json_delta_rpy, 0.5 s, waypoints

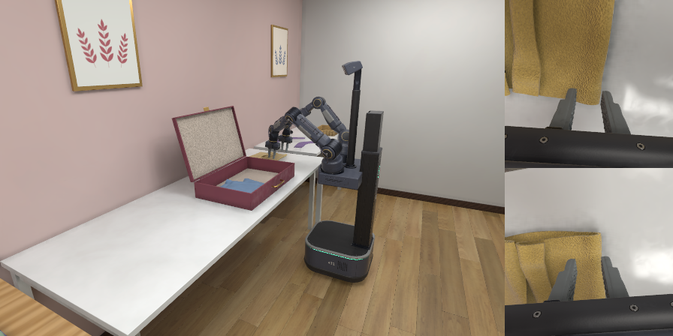R 564 -195 840, 10 0 -99, -99 4 -10, 30. L 571 43 840, 11 -1 -99, -99 4 -11, 30. Base. Camera -423 2139 1501, 46 -83 -31, -88 -48 -2

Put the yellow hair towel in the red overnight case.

{"right": {"position": {"x": -5.3, "y": -0.6, "z": -41.3}, "rotation": {"roll": 0.1, "pitch": -0.1, "yaw": 0.0}}, "left": {"position": {"x": -4.0, "y": -1.8, "z": -41.8}, "rotation": {"roll": 0.2, "pitch": 0.1, "yaw": 0.2}}, "base": {"forward": 0.0, "left": -0.1, "turn_left": 0.0}}
